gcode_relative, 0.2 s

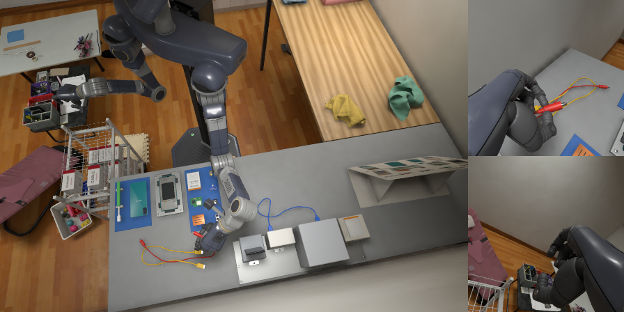R 378 -401 188, 25 -44 -86, 42 -75 50, 17, tips 17 25 106, 17 69 108, 7 43 74, -10 40 66, -21 39 60. L 507 438 177, 11 -54 -84, -98 -22 1, 2, tips 18 -34 106, 19 -56 108, 6 -45 62, -10 -44 55, -22 -42 51. Base. Camera 536 624 1157, -34 -24 -91, -55 83 -1

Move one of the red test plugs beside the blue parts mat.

T1 G91 G1 X0.0 Y0.0 Z0.0 A0.0 B0.0 C0.0 S17.1
T2 G91 G1 X-7.8 Y15.4 Z-25.8 A1.6 B0.1 C3.8 S0.0
